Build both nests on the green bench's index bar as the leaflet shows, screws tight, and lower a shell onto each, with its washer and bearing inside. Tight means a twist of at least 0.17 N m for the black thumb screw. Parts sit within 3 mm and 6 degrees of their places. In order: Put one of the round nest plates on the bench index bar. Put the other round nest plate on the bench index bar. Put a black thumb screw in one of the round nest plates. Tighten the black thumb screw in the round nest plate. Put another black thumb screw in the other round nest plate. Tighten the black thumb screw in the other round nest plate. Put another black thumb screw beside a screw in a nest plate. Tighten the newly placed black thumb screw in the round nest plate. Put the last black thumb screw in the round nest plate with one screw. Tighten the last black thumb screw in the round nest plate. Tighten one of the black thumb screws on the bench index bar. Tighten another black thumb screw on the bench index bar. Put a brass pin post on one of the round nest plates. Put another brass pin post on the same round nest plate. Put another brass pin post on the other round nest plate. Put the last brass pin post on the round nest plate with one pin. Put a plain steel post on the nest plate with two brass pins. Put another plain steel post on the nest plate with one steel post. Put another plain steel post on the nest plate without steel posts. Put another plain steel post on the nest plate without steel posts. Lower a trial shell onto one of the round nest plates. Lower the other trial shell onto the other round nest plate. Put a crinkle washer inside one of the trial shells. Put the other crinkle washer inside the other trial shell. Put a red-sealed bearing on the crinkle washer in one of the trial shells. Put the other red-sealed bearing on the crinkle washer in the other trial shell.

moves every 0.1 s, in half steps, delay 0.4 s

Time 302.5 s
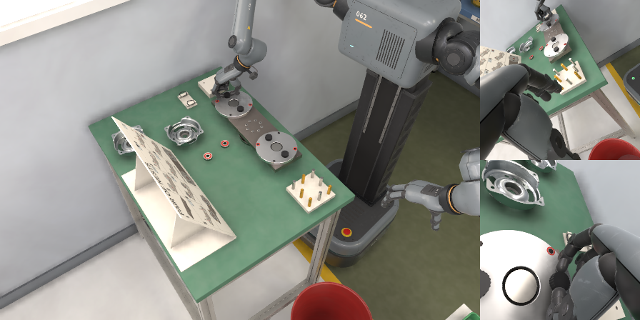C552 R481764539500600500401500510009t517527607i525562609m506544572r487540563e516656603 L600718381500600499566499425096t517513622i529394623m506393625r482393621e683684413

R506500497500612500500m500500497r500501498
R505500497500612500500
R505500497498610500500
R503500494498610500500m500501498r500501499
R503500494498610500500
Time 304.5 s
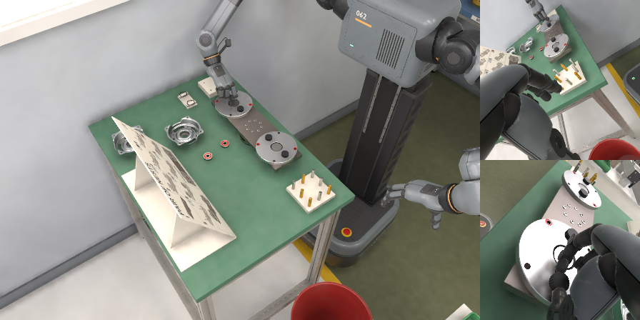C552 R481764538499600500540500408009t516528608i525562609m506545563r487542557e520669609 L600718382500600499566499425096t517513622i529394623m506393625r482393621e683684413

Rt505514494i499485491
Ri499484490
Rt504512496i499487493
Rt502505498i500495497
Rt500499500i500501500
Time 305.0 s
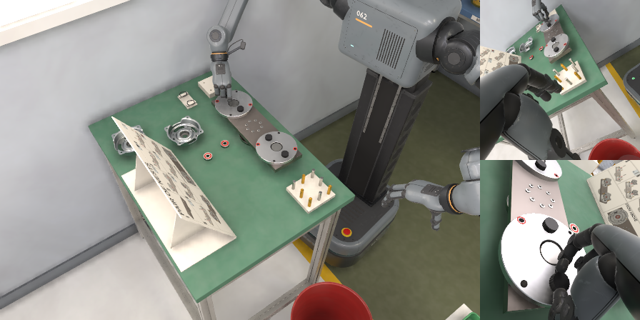C552 R481764538499600500503500400009t515528608i525562609m506545563r486543556e523659610 L600718382500600499566499425096t517513622i529394623m506393625r482393621e683684413

hold
Rt500498500i500502500
Rt500497500i500503500
Rt500495500i500506500m500500501r500500501
Rt501496500m500499505r500499505
Rt502498500m500500506r500497506
Rt502501500m500500506r500498507
Rm500500506r500499505
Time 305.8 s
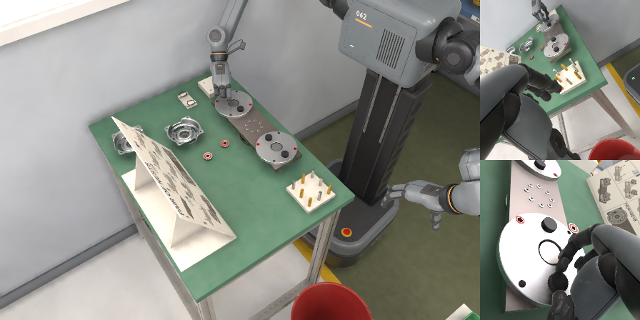C552 R481764538499600500503500400013t515525608i526564609m506545563r486543556e523659610 L600718381500600499566499425096t517513622i529394623m506393625r482393621e683684413

Rm500499505r500500504
hold
Ri500500499m500500502r500500502
R500498500
R500488500t501501500
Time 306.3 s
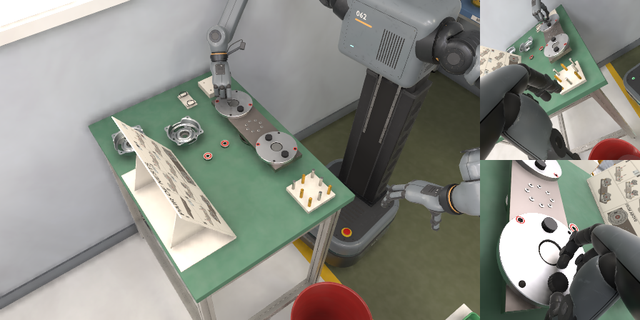C552 R481764538499600500504500400018t517522608i526569610m506544571r487540564e522659610 L600718381500600499566499425096t517513622i529394623m506393625r482393621e683684413

R500476500
R502474498e505472495
R504476499e515494510
R499484504
R497492504
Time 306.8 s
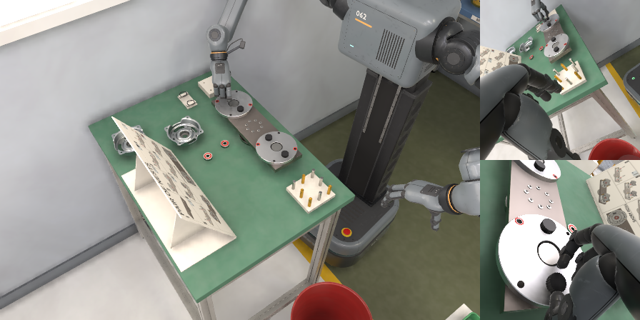C552 R481762538499600500504500400017t517523608i526569609m506544575r487540567e522658610 L600718382500600499566499425096t517513622i529394623m506393625r482393621e683684413

hold
hold
hold
Rt500498502i500502504m500500503
Rt499490511i501514514m500504520
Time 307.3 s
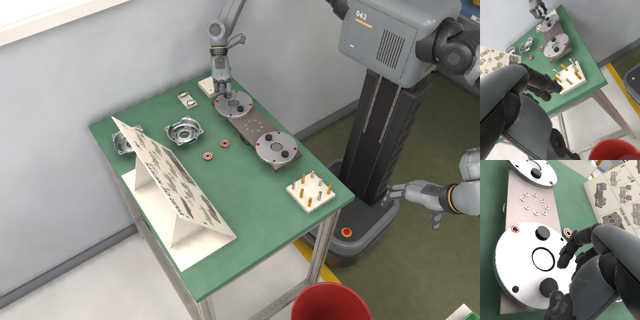C552 R481758538499600500504500400017t518524608i526569609m506544575r487540567e524655610 L600718382500600499566499425096t517513622i529394623m506393625r482393621e683684413

Rt499477515i502527516m500525542
Rt500470511i503531509m500549544
Rt500474504i502519502m500558529
Rm500536508
Rt500494499i500503499m500520500
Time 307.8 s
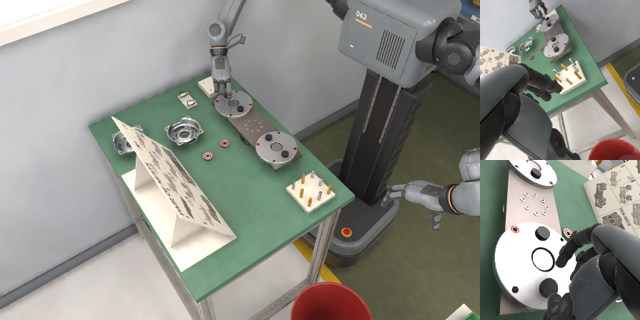C552 R481758538499600500504500400027t517518615i527578619m506545587r487540567e524655610 L600718381500600499566499425096t517513622i529394623m506393625r482393621e683684413

Rt500498499
hold
hold
Ri500501500
Re501510504
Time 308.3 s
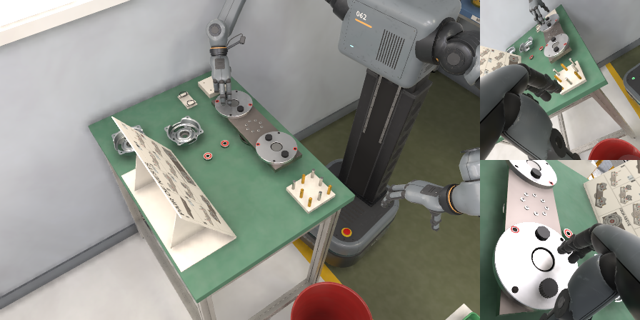C552 R481758538499600500504500400096t517488622i529604624m506604625r487540567e524655610 L600718381500600499566499425096t517513622i529394623m506393625r482393621e683684413

Rt500502501i500498501
R500500500500494500500t500513502i499489501m500494500e501508504
R502498500500484500500t500519502i499489501m500488500
R500496498500474500500t500515501i499489500m500488500
R500494500500468500500t500511500i499490500m500488500e482504485
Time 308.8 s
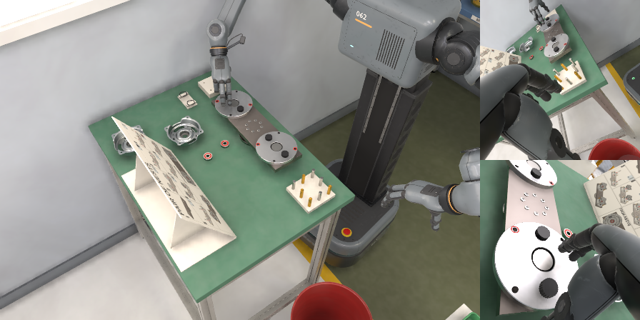C552 R481758538499600500504500400096t517487622i529607623m506607625r487540567e525655611 L600718381500600499566499425096t517513622i529394623m506393625r482393621e683684413

R498492500500464500500t500511500i499488500m500488500
R502496500500458498500t500514500i499488500m500488500
R502496502498452498500t500513500i499488500m500488500
R502494500498450498500t500509500i499488500m500488500
R500494500500450500500t500501500i500495500m500489500
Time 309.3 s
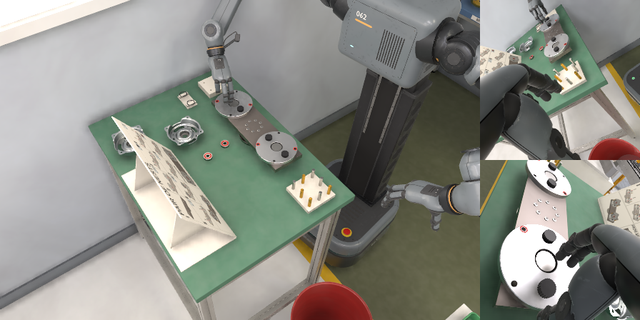C552 R481757538499600500524500403067t517507624i527589625m506592625r487540567e522656609 L600718381500600499566499425096t517513622i529394623m506393625r482393621e683684413

R500494498500450500500t500502500i500495500m500495500
R500494498500450498500t500500499i500498500m500499500
R500494500500450498500t501509498i500494499m500497499r500500498
R500496502500450500500t500500499i500499500m500499500r500499500
R502500502500450500500t500507499i500496499m500496499r500500499
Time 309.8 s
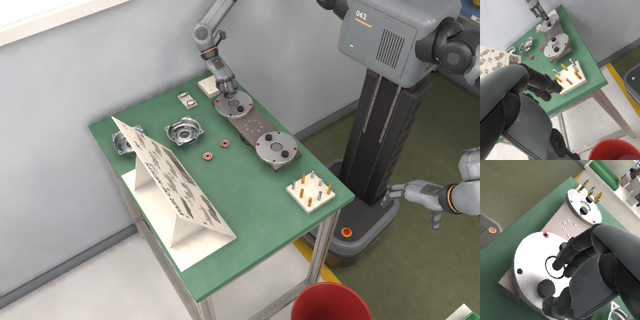C552 R481756538500600499564499423037t517520624i526574625m506573625r487540567e519669608 L600718381500600499566499425096t517513622i529394623m506393625r482393621e683684413

R502502500500452498500t500497501i500502500m500500501r500500501
R502502500500452498500t500498501
R502504500500450498500
R500506500500450500500
R500506500500450500500
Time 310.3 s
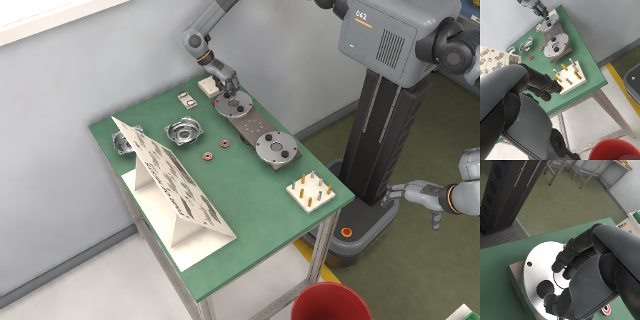C552 R481755538501600499592498461028t517526623i526569624m506571624r487540566e514678602 L600718381500600499566499425096t517513622i529394623m506393625r482393621e683684413

R500506500500452498500m500500499
R500506498500454498500
R500506500500458500500
R500508500500468500500
R500510500500484500500
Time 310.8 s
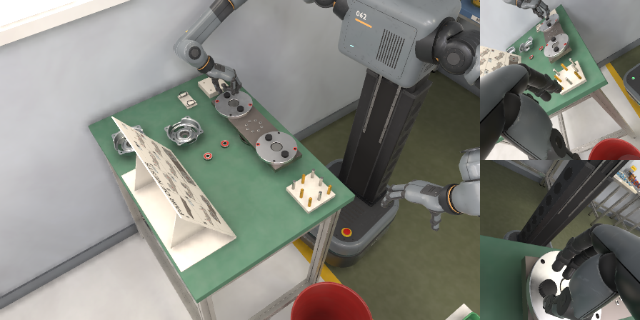C552 R481757539503600500600497507032t517523624i526571624m506571625r487540567e509683595 L600718381500600499566499425096t517513622i529394623m506393625r482393621e683684413

R502514500
R502512500
R500508500
hold
hold
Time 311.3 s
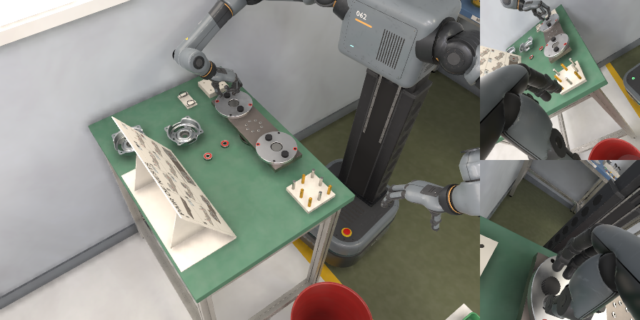C552 R481759538504600500594496534032t517523624i526571624m506571624r487540567e506685590 L600718381500600499566499425096t517513622i529394623m506393625r482393621e683684413

hold
R497506504t500504500i500497500m500496500
R495508505
Rt500504500i500497500m500496500
Rt501504500i500497500m500496500
Rt501504500i500497500m500496500
Rt501504500i500496500m500496500
